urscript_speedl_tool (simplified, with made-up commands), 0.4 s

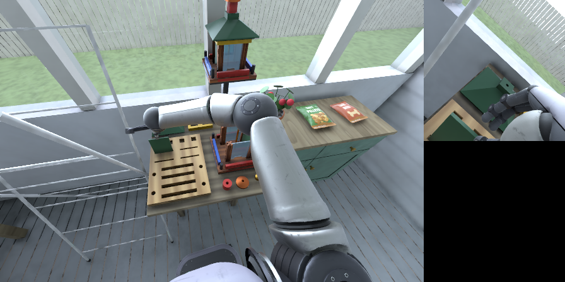R -230 492 433, -17 98 -3, -19 0 98, 16, tips 13 25 104, 20 54 105, 5 54 105, -8 34 55. Base. Head -15 51. Camera 1441, 0 78 63, 100 0 0

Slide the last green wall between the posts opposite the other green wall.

speedl(in_tool([-0.012, 0.000, 0.059, 0.00, 0.00, 0.00]), a=5)
rq_move(201)
set_thumb([0.000, 0.000, 0.000])
set_index([0.000, 0.000, 0.000])
set_middle([0.000, 0.000, 0.000])
set_ring([0.000, 0.000, 0.000])
set_base([0.000, 0.000, 0.000])
set_head([0.00, 0.00])
